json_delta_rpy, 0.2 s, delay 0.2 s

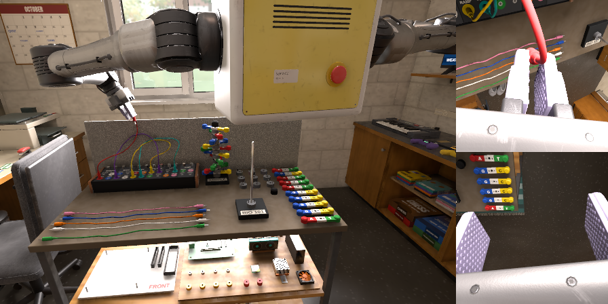R 366 -420 471, 0 0 -100, 0 -100 0, 94. L 547 424 323, -13 -44 -89, -33 -83 45, 10. Camera -514 268 528, 91 -23 -36, -25 -97 -1

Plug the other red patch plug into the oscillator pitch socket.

{"left": {"position": {"x": 3.3, "y": 4.3, "z": -30.1}, "rotation": {"roll": 0.3, "pitch": -6.5, "yaw": -5.5}, "grip": 0.01}}
